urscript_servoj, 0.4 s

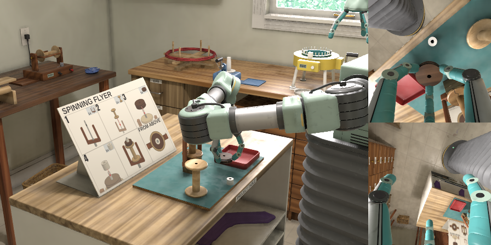R joints 7 125 17 106 -92 124 70, 305 -424 413, 0 0 -100, 0 100 0, 142, tips 0 -82 147, 71 41 147, -71 41 147. L joints 77 35 -80 110 -139 118 126, 458 142 82, -1 0 -100, -5 100 0, 47, tips 0 30 145, 27 -16 146, -28 -17 146. Torso joints 420. Base. Camera -394 1289 745, 62 -70 -36, -75 -67 0
servoj([0.1139, 2.1804, 0.3012, 1.8577, -1.6121, 2.1684, 1.2278]) # right
rq_move(0) # right
set_thumb([0.000, -0.082, 0.147]) # right
set_index([0.071, 0.041, 0.147]) # right
set_middle([-0.071, 0.041, 0.147]) # right
servoj([1.3377, 0.6051, -1.3949, 1.9165, -2.4309, 2.0651, 2.2070]) # left
rq_move(171) # left
set_thumb([0.000, 0.030, 0.145]) # left
set_index([0.027, -0.016, 0.146]) # left
set_middle([-0.028, -0.017, 0.146]) # left
set_torso([0.420])
set_base([0.000, 0.000, 0.0000])

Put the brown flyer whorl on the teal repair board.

servoj([1.2578, 0.6012, -1.4136, 1.8942, -2.4810, 1.9972, 2.2229]) # left
rq_move(197) # left
set_thumb([0.000, -0.003, 0.128]) # left
set_index([-0.014, 0.007, 0.117]) # left
set_middle([0.013, 0.007, 0.117]) # left
set_base([0.000, 0.000, -0.0002])
